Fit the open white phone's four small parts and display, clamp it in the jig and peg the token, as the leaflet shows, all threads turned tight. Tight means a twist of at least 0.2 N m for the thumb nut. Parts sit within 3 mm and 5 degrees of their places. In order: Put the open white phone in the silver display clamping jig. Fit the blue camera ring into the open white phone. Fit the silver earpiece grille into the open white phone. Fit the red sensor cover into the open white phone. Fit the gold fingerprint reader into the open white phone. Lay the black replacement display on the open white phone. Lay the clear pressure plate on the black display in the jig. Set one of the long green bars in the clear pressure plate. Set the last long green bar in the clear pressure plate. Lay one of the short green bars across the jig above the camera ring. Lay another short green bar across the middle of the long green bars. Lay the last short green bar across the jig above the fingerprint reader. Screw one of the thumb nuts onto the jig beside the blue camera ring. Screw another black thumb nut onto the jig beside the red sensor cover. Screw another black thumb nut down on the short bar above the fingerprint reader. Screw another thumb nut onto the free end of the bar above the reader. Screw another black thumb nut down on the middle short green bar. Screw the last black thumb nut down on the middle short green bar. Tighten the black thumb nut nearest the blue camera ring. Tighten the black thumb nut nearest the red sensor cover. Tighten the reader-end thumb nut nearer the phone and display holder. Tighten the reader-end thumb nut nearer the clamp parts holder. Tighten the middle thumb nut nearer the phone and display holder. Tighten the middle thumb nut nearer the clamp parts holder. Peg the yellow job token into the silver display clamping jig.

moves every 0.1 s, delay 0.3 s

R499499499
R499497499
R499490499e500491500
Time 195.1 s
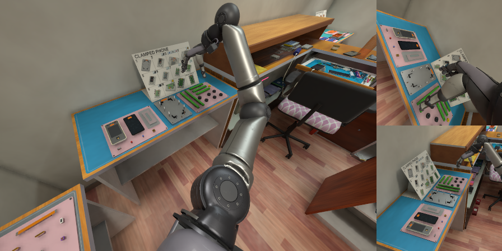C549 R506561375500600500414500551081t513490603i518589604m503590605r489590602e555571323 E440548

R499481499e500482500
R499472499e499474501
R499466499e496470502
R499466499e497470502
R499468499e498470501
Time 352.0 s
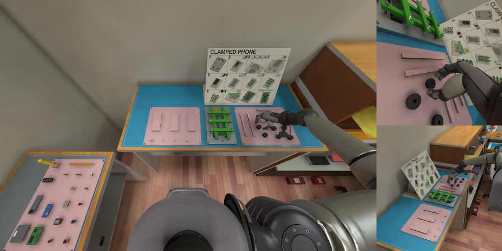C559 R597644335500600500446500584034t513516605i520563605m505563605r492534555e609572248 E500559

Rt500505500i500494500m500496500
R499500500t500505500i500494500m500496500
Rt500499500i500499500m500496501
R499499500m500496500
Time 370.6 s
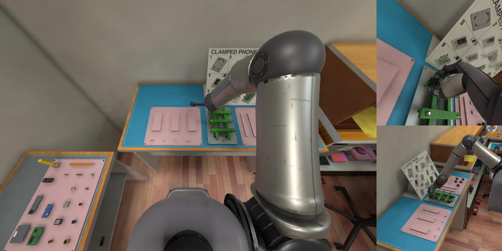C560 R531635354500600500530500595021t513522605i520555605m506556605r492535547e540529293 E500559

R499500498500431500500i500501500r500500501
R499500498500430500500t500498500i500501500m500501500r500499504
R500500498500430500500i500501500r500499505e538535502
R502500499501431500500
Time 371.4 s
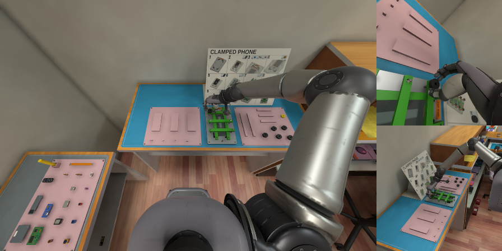C560 R530636354500600500407500537029t513518604i520559605m506560605r492534553e571546293 E500559

R499499498499438500500t500505500i500496500m500495500
R499499498499457500500t500505500i500494500m499500500
Rt500499500i500494500
Rt500502499i500499499m500498499
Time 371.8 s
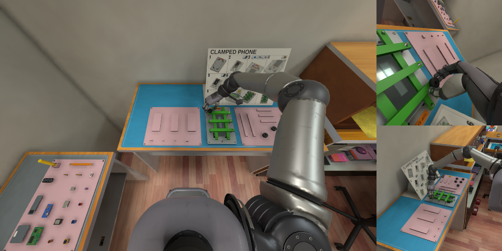C560 R531636354500600500407500464022t513522605i520557606m506556605r492534556e563559301 E500559

Rt500509497i499496498m500495498r500500498
Rt501517495i499494497m500492497
R499498499500501500500t502518495i499493498r500500497
R499498499500515500500t502512497i499495499m500495499
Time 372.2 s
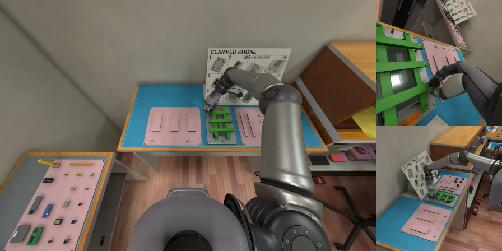C560 R531636354500600500416500446020t513522604i520555605m505555605r492534555e559562303 E500559

R499498499500536500500r500500498
R499498499500554500500r500500498e533465480
R499498498501564500500r500500498
R499498499500568500500
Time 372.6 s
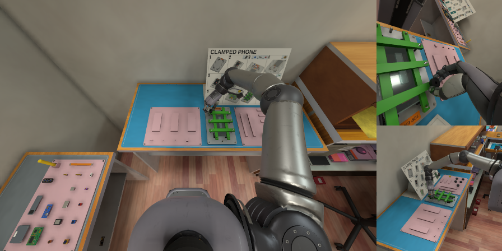C560 R531636354500600500409500458019t513523604i520555605m505555605r492534553e562560301 E500559

R499498499500569500500t502513496i499494498m500494497r500500498
R499498499500569501500t502515496i499493498m500493497r500500498
R499498499501568500500t502517495i499492498m499492497
R499498499501568500500r500501498
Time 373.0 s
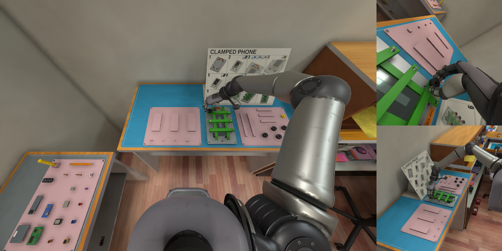C560 R530636354500600499404501529019t513523604i520555605m505555605r492534550e571547294 E500559

R499498499501568499500
R499498499500569499500e438470504
R500498499500568499500
R500499499500565499500t504517495r500501499
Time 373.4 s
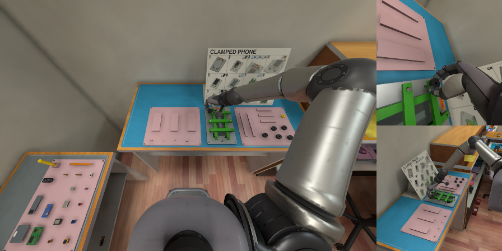C560 R530636354499600499451500587018t512523604i520554605m505554605r492535548e564536291 E500559

R500498499501560499500
R500498499501548499500t502512497i499495498m500495498e437499499
R499498499501516499500t499504499i500498499m500499499r500499500e479500499
R500499499500483500500t499499500i500501500m500501500r500499501e528500501
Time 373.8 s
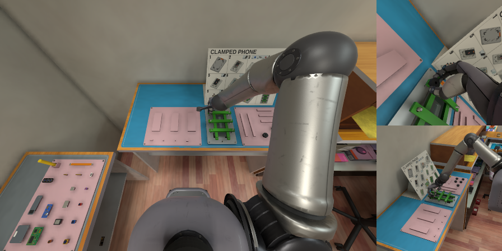C560 R531636354499600499522501597018t513524604i520554605m505554605r492536547e540529293 E500559

R500499499500455500500t499498500i500502500m500502500
R500499499500441500500t499497500i500503500m500504500
R499499498500435500500t500496500i500505500m500505500
R499500499500432500500r500499504
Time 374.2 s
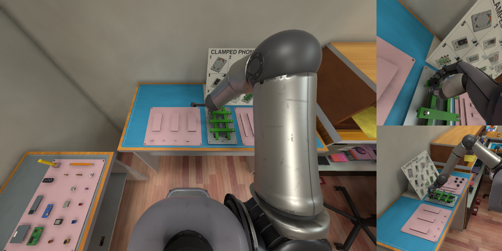C560 R531635354500600500522500597022t513521605i521556605m504555605r492535548e541529293 E500559

R499499499500431500500
R501500499501431500500m501501500r500499505e548535499
R502500499501432500500i499500500r500500504
R501500499500432500500r500500503
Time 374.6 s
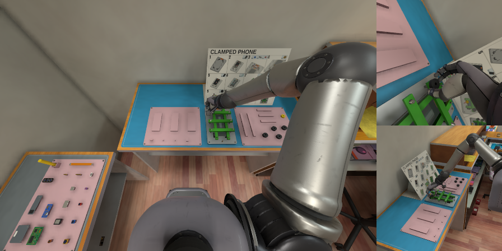C560 R530635354500600500442500582030t512518605i521561605m505560605r492534551e564535292 E500559

R500499499500432500500r500500502
R500499498500432500500t500502500i500498500m500499500
R500499498499432500500t500506500i500495500m500496500
R500499498499433500500i500495500
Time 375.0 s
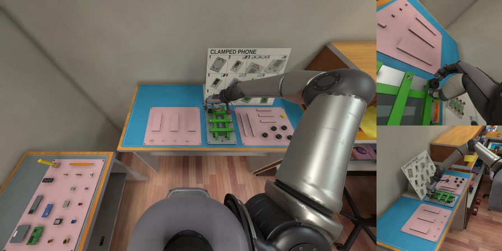C560 R530635355501600500404500528031t512518605i520561605m505560605r492534555e571547294 E500559

R499499498499447500500t500505500i500494500m500496500
R498499498499468501500t500505500i500497500m500496500
Rt500500499i500500499m500495501
Rt500502499i500498499m499500500
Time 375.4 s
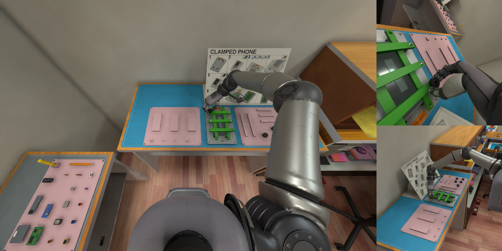C560 R531635354500600500412500452021t513523605i520556606m505556605r492534555e562560302 E500559

R500499498t500509498i500494499m500498499
Rt501513497i499493499m500497498r500500497
R500499499500506499500t501514497i499493499m500495498
R499499499501525499500i499493498
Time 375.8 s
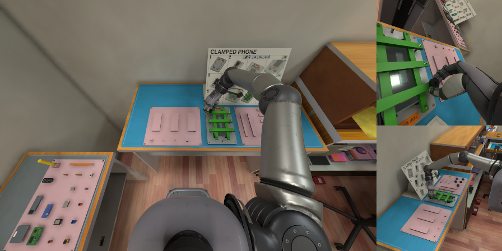C560 R531635354499600500416499446020t512522604i520555605m505555605r492534555e559562303 E500559

R499499499501545499500t502514496i499492498m500495498r500500498
R499498498500560500500r500500498
R499498498500566501500r500500498
R499498499500568501500t503515495i498491497m500494497r500500498
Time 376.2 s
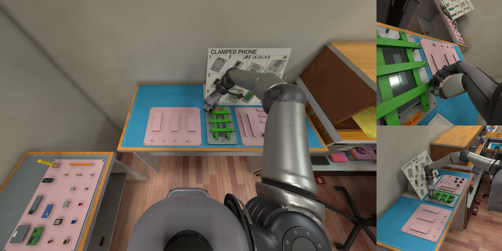C560 R531636354501600500406501465018t511524605i520555606m505554605r492534552e564558301 E500559

R499498499500569501500t504517495m500493497r500500498
R499498499501569500500i498490497r500501498
R499498499501569500500t504518494
R499498499501568500500i499491497r500501499
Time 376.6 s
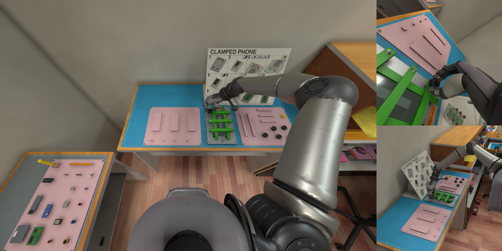C560 R530636354500600499412500547018t511524604i520554605m505554605r492534549e572546293 E500559

R499498499500568500500t505518494r500501499e444466503
R499498499500568499500
R500498499500567499500e413478504
R500498499501562498500
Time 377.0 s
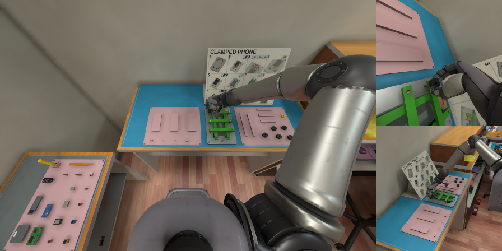C560 R530636354499600499460500591018t511524604i521554605m505554605r492535548e562534292 E500559

R499498500501556498500e418497497
R499498500501544499500t502510498i498494499m500496499
R499499499500528500500t499501500i500499500m499500500
R499500500500506500500t499499500i500501500m500502500e494502500
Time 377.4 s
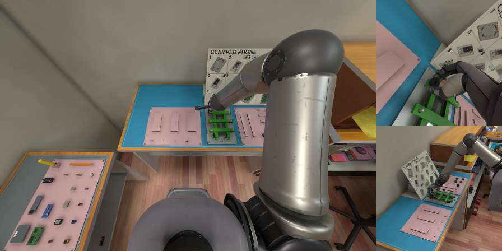C560 R531636354500600500529500596018t513524604i521555605m505554605r492536547e536529292 E500559

R499501499500481500500t500498500i500503500m500503500e524498502
R499500499500461500500t500497500i500504500m500504500e554499503
R499500499500447500500t500496500i500505500m500504500r500499502
R499500499500438501500m500503500r500499504
